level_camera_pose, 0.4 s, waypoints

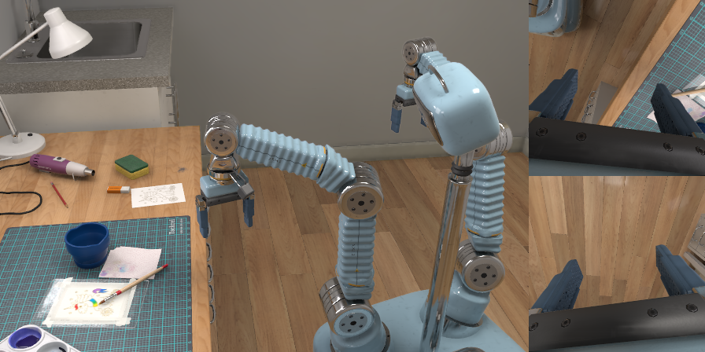R 429 755 1614, 0 100 0, -92 0 -39, 94. L -88 757 1098, 0 100 0, -92 0 -39, 94. Camera 902, 0 50 87, 100 0 0
R607689654500600500408500461094 L478689524500600500408500461094

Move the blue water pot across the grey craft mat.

R607679654 L478680524500600500408500461094
